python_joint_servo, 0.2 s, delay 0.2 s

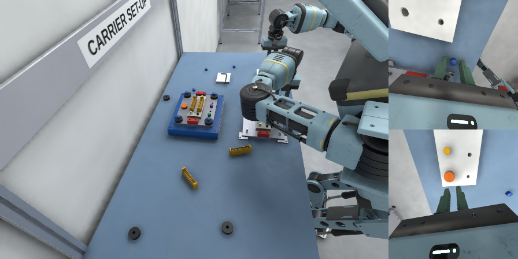R joints 114 59 -80 99 -92 96 97, 519 -348 74, 0 0 -100, 83 55 0, 15. L joints 110 -10 -88 87 81 -92 30, 382 -145 17, 0 0 -100, -91 -40 0, 30. Torso joints 383. Base. Camera 195 707 670, 46 -53 -71, -81 -58 -9
right.servo_j([1.986, 1.030, -1.400, 1.733, -1.598, 1.671, 1.686])
right.gripper.move(0.015)
left.servo_j([1.921, -0.179, -1.545, 1.512, 1.417, -1.614, 0.532])
left.gripper.move(0.030)
torso.move(0.383)
base.move(0.000, 0.000, 0.000)

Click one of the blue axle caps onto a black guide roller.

left.gripper.move(0.000)
